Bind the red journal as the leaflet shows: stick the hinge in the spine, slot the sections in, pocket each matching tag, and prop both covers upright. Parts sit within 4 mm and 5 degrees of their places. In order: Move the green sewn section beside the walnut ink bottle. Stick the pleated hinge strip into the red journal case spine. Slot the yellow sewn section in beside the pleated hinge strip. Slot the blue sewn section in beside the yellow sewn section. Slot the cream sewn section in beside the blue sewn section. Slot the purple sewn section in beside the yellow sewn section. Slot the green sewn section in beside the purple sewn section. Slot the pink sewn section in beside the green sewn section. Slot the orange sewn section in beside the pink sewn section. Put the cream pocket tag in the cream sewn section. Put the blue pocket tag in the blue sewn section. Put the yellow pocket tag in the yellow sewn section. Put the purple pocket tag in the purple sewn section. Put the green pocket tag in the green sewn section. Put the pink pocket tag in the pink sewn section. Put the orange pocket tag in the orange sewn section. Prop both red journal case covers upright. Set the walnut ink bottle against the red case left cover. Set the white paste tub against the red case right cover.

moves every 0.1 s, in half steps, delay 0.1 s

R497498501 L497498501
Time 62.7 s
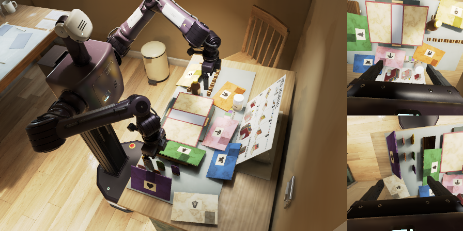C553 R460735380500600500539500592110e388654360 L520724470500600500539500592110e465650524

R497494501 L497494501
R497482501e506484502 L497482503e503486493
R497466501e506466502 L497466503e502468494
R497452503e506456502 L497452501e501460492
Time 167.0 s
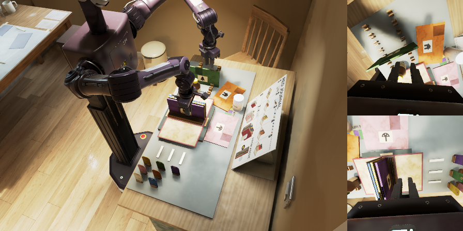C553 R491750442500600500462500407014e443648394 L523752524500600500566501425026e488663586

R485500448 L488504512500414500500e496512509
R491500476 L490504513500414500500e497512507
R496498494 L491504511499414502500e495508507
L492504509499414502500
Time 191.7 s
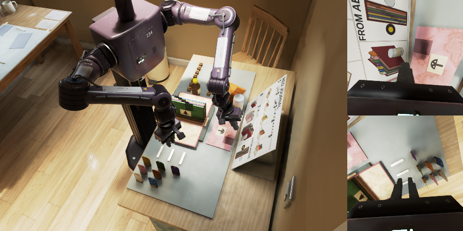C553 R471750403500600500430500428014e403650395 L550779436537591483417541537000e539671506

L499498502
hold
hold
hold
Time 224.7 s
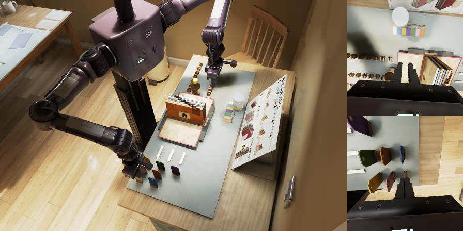C553 R431775380500600499463499407001e365676397 L527750487500600500462500407014e546652553

R498418504
R499420502
R499422502e501474503
R501428507e506456502
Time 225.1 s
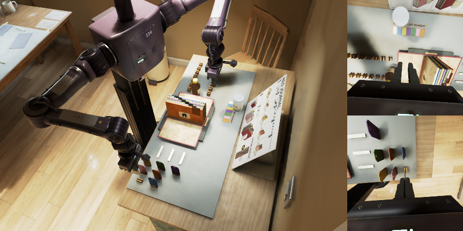C553 R432758381501600499463500407001e362674399 L527750487500600500462500407014e546652553

R504434511e509446504
R503440512e508446506
R508440523e512444507
R517440542e517444507
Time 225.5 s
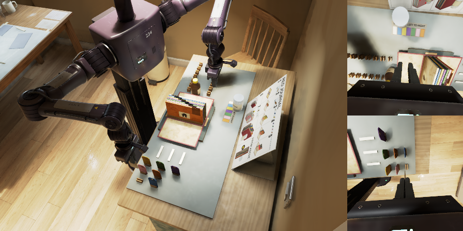C553 R432745382501600499463500407001e361664400 L527750487500600500462500407014e546652553

R529450565e524450504
R541470587e536456498
R548486601e548456495
R551496609e561452494
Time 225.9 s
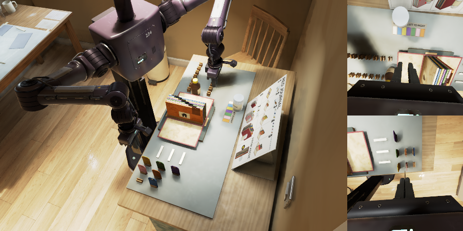C553 R438733395500600499463499407001e366654401 L527750487500600500462500407014e546652553

R554500613e575452493
R553500614e585454495
R552500616e595456502
R555500615e603460508
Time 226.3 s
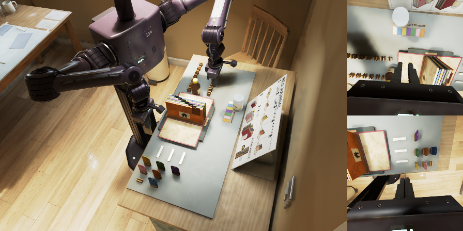C553 R450733419500600499463499407001e381643401 L527750487500600500462500407014e546652553

R555500615e611466515
R554500617e616472524
R554498617e617478533
R555498615e615486541
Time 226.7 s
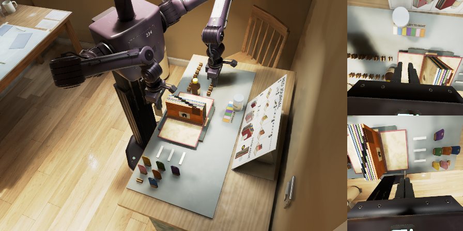C553 R460733441500600498463498407001e406634405 L527750487500600500462500407014e546652553

R555498615e613492551
R554500617e606496561
R546510600503502499500e592504559
R530532567
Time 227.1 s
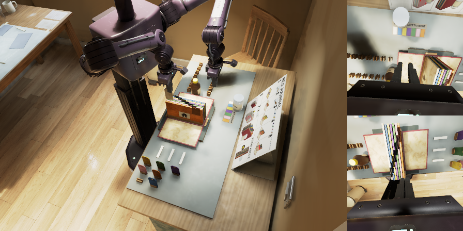C553 R474733469500600499463499407001e431631417 L527750487500600500462500407014e546652553

R515538537
R503522512
hold
hold
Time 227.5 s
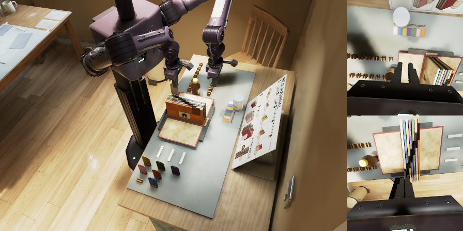C553 R478739479500600499462499408001e442634424 L527750487500600500462500407014e546652553

hold
hold
hold
R496500498
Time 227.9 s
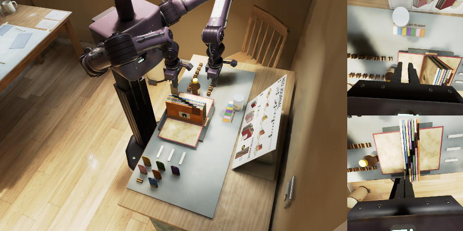C553 R478739479500600500462500408001e442634424 L527750487500600500462500407014e546652553

hold
hold
hold
hold
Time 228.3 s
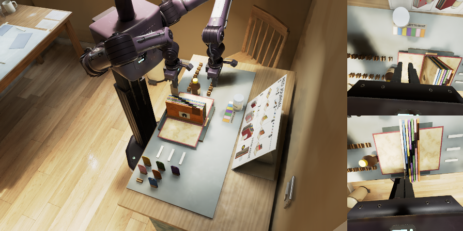C553 R478739479500600500462500408001e442634423 L527750487500600500462500407014e546652553

hold
R496500500
R496502498500498500500
R496504498
R496510500
R496514500
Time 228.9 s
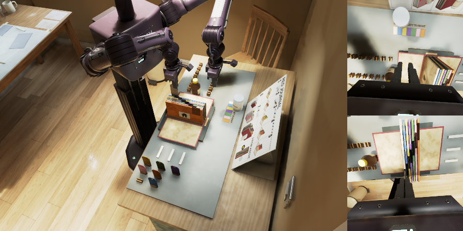C553 R478740479500600500463500407001e442634423 L527750487500600500462500407014e546652553

R496514500
R497510501
hold
hold
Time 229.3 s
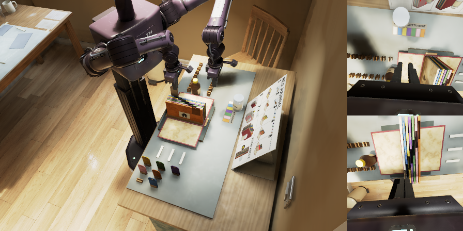C553 R478743479500600500463500407001e444636424 L527750487500600500462500407014e546652553

R496500500
hold
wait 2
R496498498
hold
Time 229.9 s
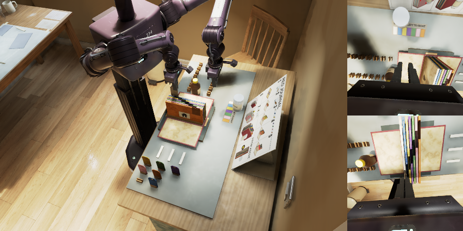C553 R478743479500600500463500407001e444636424 L527750487500600500462500407014e546652553

hold
hold
R496506500
R496516500
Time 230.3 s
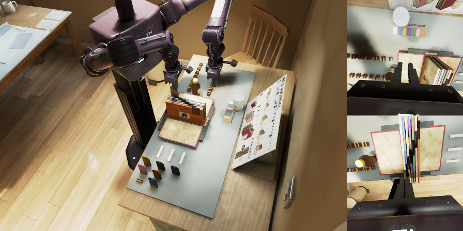C553 R478743478500600500463500407001e444636423 L527750487500600500462500407014e546652553

R497530501
R497540501
R496538500
R498528499501500498513
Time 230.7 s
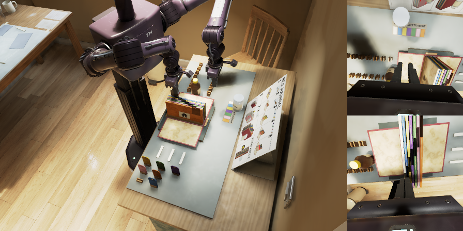C553 R478751479500600500463499407001e447640424 L527750487500600500462500407014e546652553

R498514499
hold
hold
hold
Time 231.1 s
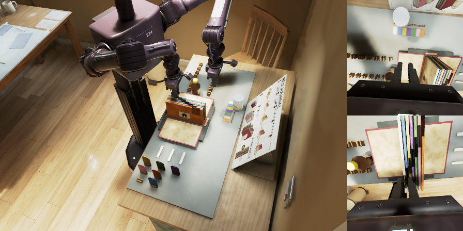C553 R478754478500600500463500407014e449642424 L527750487500600500462500407014e546652553

R497498501
R497496501
R498480499
R494464493500500500506
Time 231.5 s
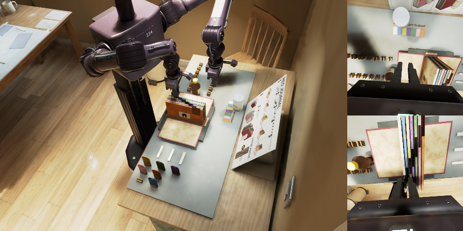C553 R478753479500600500463500407014e449642424 L527750487500600500462500407014e546652553

R486458468e456472477
R478460436e432472460
R472468407e415480446
R468476392e403488443
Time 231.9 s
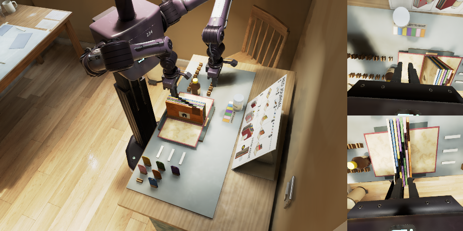C553 R475744469501600500463500407015e439636418 L527750488500600500462500407014e546652553

R466482387e400496448
R465486389e403502458
R467490390e406506466
R467494390e412512473
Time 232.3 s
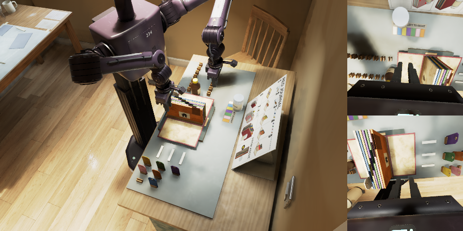C553 R468741443501600501463501407020e416635406 L527750487500600500462500407014e546652553

R468496388e418532469
R468500388e425544467
R468508388e437552470
R468518392499500502500
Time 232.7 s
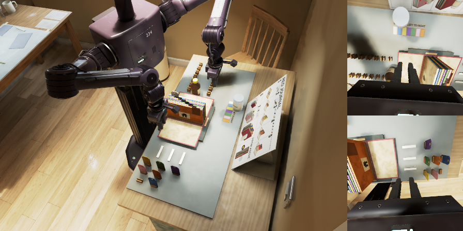C553 R461740418501600501463501407020e396641400 L527750487500600500462500407014e546652553

R469532400
R471546405e472548484
R474560408e480558481
R475570411e488558482
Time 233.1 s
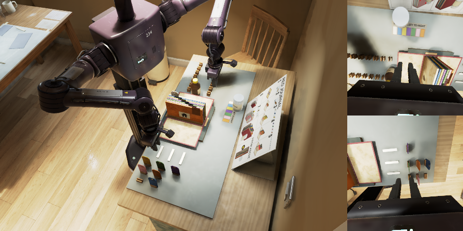C553 R456747399500600501463501407020e386652395 L527750487500600500462500407014e546652553

R478574414e496558483
R478574419e502556486
R482560436e502546490
R488540458
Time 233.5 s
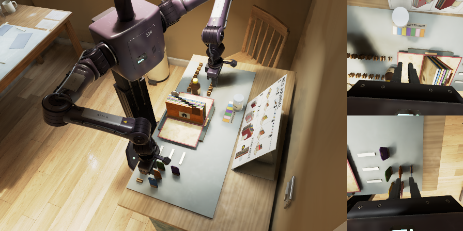C553 R449765377499600501463501407020e384664392 L527750487500600500462500407014e546652553

R495518481
hold
R501498503
hold
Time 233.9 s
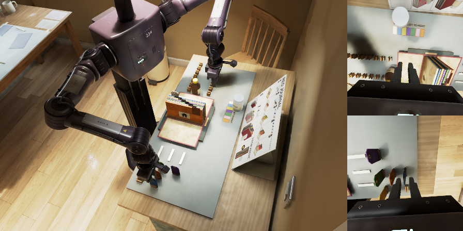C553 R448769373500600501463501407020e384668391 L527750487500600500462500407014e546652553

hold
hold
R501498503
R503498503
hold
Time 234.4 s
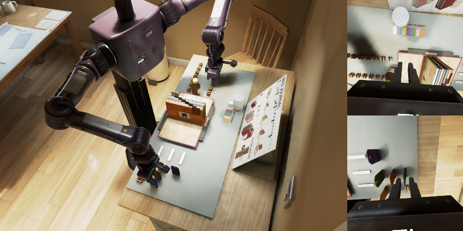C553 R449769373500600501463500407020e384668391 L527750487500600500462500407014e546652553

hold
hold
R498504504
R498514504
R498526504e506518496
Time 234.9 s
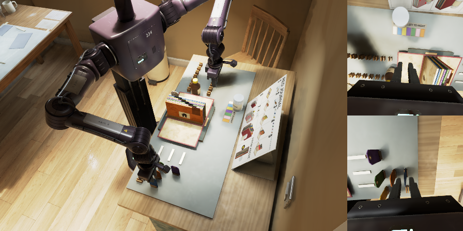C553 R449770373500600501463500407020e384668391 L527750487500600500462500407014e546652553

R497534503e504530495
R497532503e506522496
R497524503498500499480
R498512504
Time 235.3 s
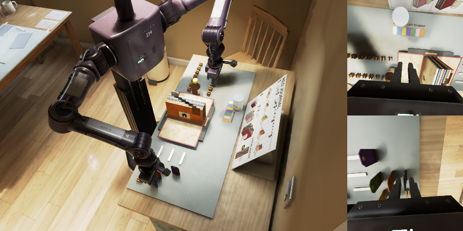C553 R449777374500600500463500407020e385673391 L527750487500600500462500407014e546652553

hold
hold
hold
hold
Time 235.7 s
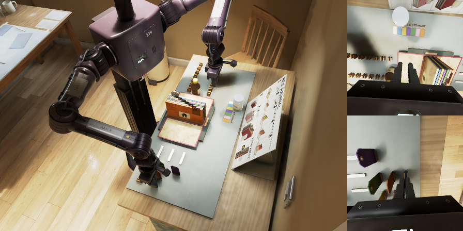C553 R449778374500600500463500407002e385674391 L527750487500600500462500407014e546652553

R500496504
R500486504
R500470504
R500446504
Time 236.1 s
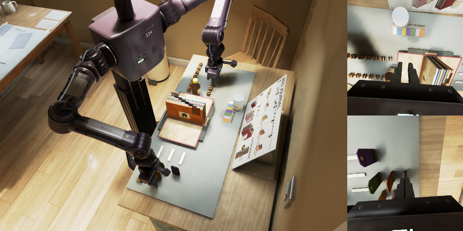C553 R448777373500600500463500407001e385673391 L527750487500600500462500407014e546652553

R500422504
R501400503
R499386502e490460509
R501386507e495448511
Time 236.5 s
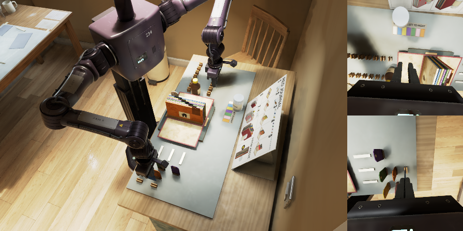C553 R449758374501600500463500407001e381669392 L527750487500600500462500407014e546652553

R505394519e508442512
R512412538e510444513
R517434557e514448513
R524460580e520458509
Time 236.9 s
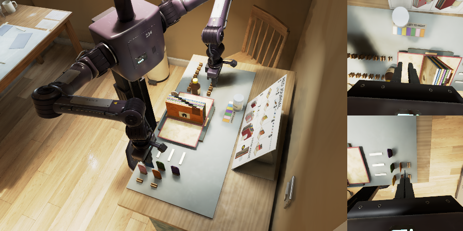C553 R451737379501600500463500407001e379657395 L527750487500600500462500407014e546652553

R531480599e531458509
R536492609e541464507
R537496616e549474504
R538498619e558478501
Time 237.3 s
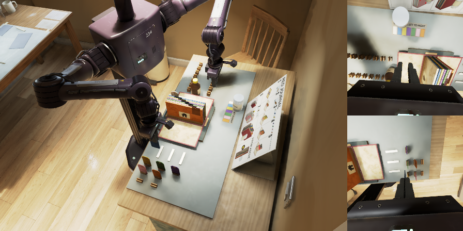C553 R458733401500600499463499407001e384648397 L527750487500600500462500407014e546652553

R539498617e568478503
R539500617e577478509
R538500619e585478515
R538498619
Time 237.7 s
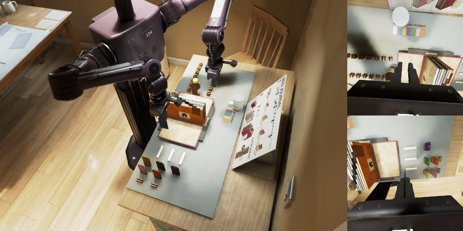C553 R466733427500600499463499407001e399643399 L527750487500600500462500407014e546652553

R538498619503502499500
R539500617
R539500617
R537498616e596490555
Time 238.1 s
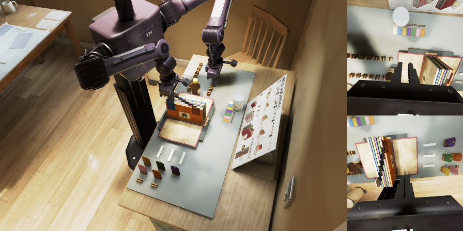C553 R475733453500600500462499408001e420639405 L527750487500600500462500407014e546652553

R535502611e589492562
R523522584
R512540549
R505530519
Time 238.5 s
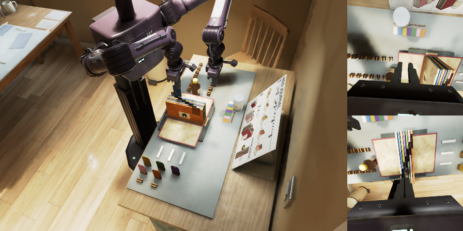C553 R482736474500600500462499408001e440638417 L527750488500600500462500407014e546652553

hold
hold
hold
hold
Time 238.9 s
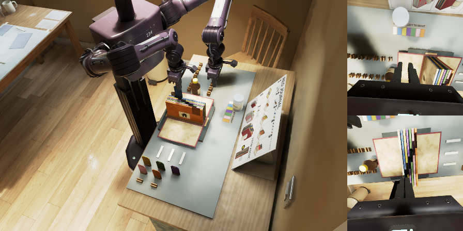C553 R482739475500600500462500408001e443641419 L527750487500600500462500407014e546652553

R497500501
hold
hold
R496502498500498500500
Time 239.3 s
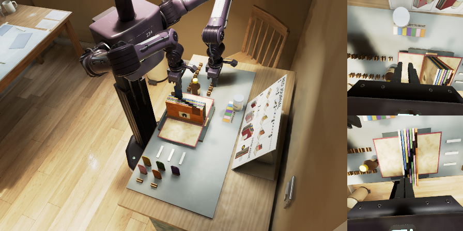C553 R483739475500600500462500408001e443641419 L527750487500600500462500407014e546652553

R494504498
R496508500
R496514500
R497516501
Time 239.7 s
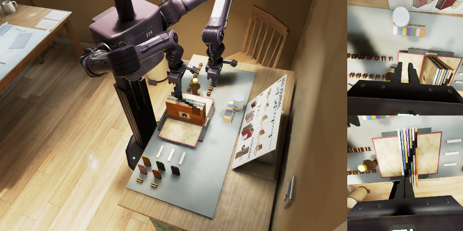C553 R482741475500600500463500407001e443641418 L527750487500600500462500407014e546652553

R496518498
R495520496
R495520496
hold
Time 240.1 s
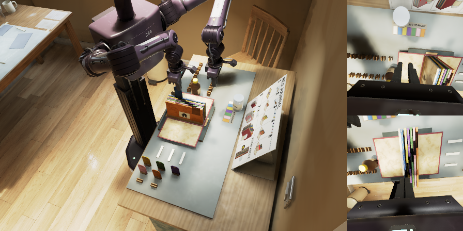C553 R482741475501600500463501407001e444642418 L527750488500600500462500407014e546652553

hold
hold
R495512496
R495506496
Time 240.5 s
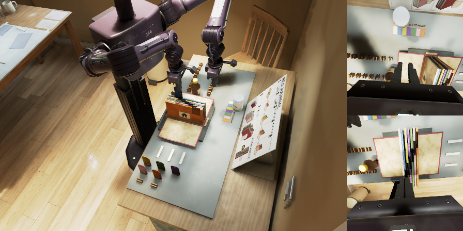C553 R482741475501600500463501407001e444642418 L527750487500600500462500407014e546652553

R496498498
R496492500
hold
hold
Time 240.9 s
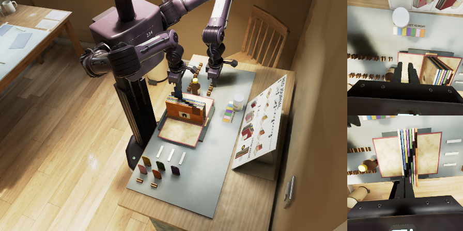C553 R482740475500600500463500407001e443641418 L527751487500600500462500407014e546652553

R496498500
hold
hold
hold
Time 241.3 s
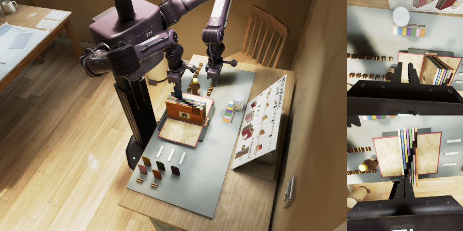C553 R482740475500600500463500407001e443641418 L527750487500600500462500407014e546652553

R496498498
R494500498
R494500499
hold
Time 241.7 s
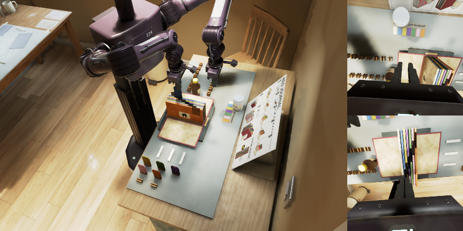C553 R482740475500600500463500407001e443641418 L527750487500600500462500407014e546652553

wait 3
R497500501
R499502502
R499504502
R497508501
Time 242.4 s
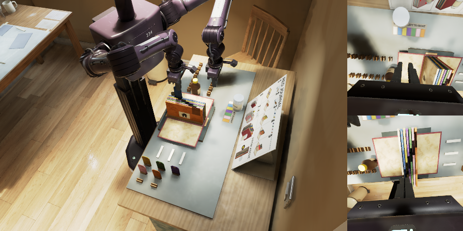C553 R482740475500600500463500407001e443641418 L527750487500600500462500407014e546652553

R497514501
R497514501498500499500
R497510501
hold
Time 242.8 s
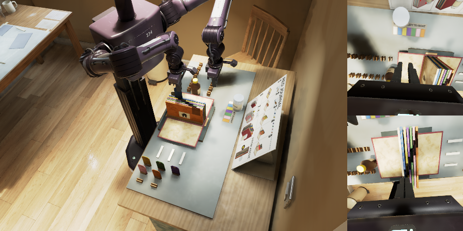C553 R482743475500600500463500407001e445643419 L527750487500600500462500407014e546652553

hold
hold
R496508498
R496518498
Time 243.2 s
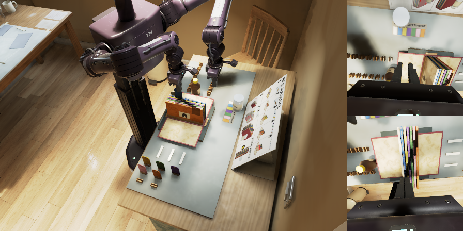C553 R482743475500600499463499407001e445643419 L527750487500600500462500407014e546652553

R497530501
R497538501
R496536498
R496528498500500500513
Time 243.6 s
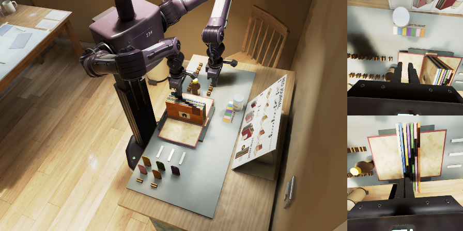C553 R482751475500600499463499407001e448646419 L527750487500600500462500407014e546652553

R496514500
hold
hold
hold
